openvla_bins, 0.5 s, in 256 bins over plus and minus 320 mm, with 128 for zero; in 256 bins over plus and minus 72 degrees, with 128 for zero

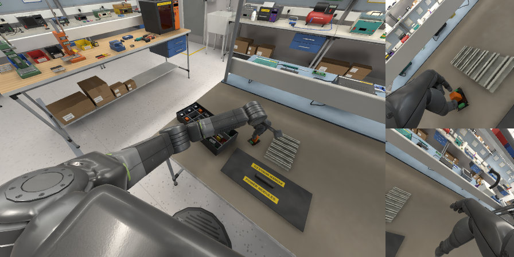R 540 78 255, 1 65 76, 79 -47 40, 96, tips 15 -12 123, 21 106 124, 4 106 125, -13 107 122, -28 104 102. L 325 35 648, 2 64 77, -85 42 -33, 12, tips 15 -27 125, 15 -66 126, 6 -44 74, -10 -40 66, -21 -39 60. Base. Head 23 49. Camera 1423, -1 -65 -76

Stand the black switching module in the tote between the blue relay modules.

128 128 128 128 128 128 255 128 128 128 128 128 128 128 128 128 128 128 128 128 128 128 128 129 129 128 128 128 0 128 126 128 128 130 128 128 128 128 128 128 128 128 128 128 128 128 128 128 128
